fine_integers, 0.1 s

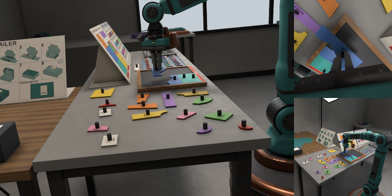R 594 47 87, 0 1 -100, 94 -34 0, 11. Camera 378 1248 331, 21 -93 -30, -98 -19 -9
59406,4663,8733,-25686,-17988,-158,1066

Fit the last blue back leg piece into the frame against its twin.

57761,360,7834,-25763,-18024,-12,0
